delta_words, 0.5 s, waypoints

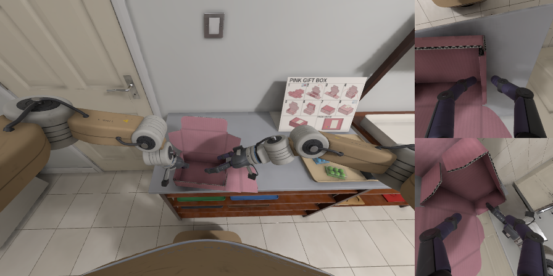R 28 469 278, -75 64 19, -51 -37 -78, 83, tips 0 -51 147, 0 49 147. L -130 544 307, 4 94 35, -100 0 10, 26, tips 0 22 146, 0 -21 147. Base. Head 0 49. Camera 605, 0 75 66, 100 0 0

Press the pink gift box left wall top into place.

R right 82 down 43 near 12 tipaway 18 ccw 17 tipright 5 open 35t500481499i500521499 L right 3 up 32 near 1 tipnear 5t500499500i500500500 B500500500
